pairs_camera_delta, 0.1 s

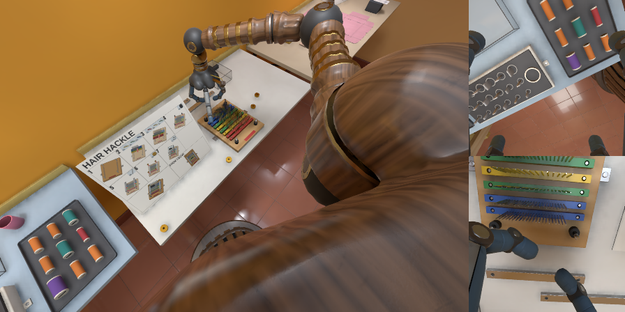R -126 -278 889, 6 49 87, -99 16 -2, 37, tips 0 -28 163, 146 0 158, 0 29 163, -146 0 157. L -726 294 327, 0 48 88, 44 -79 43, 195, tips 0 110 179, 110 0 179, 0 -110 179, -110 0 179. Base. Camera 766, 0 -48 -88

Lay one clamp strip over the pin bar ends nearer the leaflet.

R: position x=-15 y=-16 z=+9 rotation rx=+0.5 ry=+3.3 rz=+7.9 thumb thumb_x=+0 thumb_y=+0 thumb_z=+0 index index_x=+0 index_y=+0 index_z=+0 middle middle_x=+0 middle_y=+0 middle_z=+0 ring ring_x=+0 ring_y=+0 ring_z=+0 | L: position x=+0 y=+0 z=+0 | base forward=+0 left=+0 turn_left=+0.0
